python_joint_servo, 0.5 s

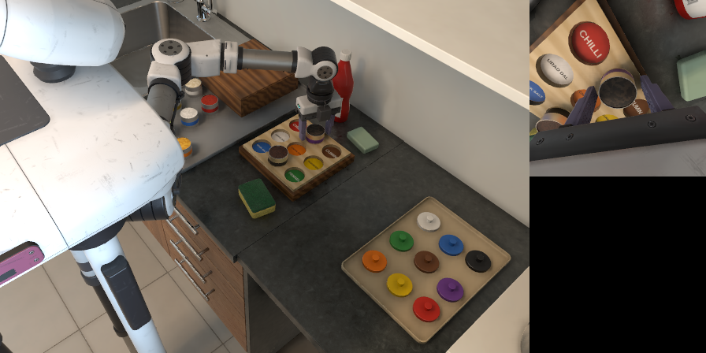R joints -55 96 95 94 84 85 72, 777 78 55, 0 0 -100, 94 -34 0, 68. Torso joints 634. Base. Camera 52 -574 951, 43 51 -75, 77 -63 1
arm.servo_j([-0.960, 1.670, 1.654, 1.634, 1.470, 1.482, 1.252])
arm.gripper.move(0.068)
torso.move(0.634)
base.move(0.000, 0.000, 0.000)

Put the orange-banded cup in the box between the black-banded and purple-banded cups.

arm.servo_j([-1.008, 1.738, 1.581, 1.669, 1.398, 1.545, 1.276])
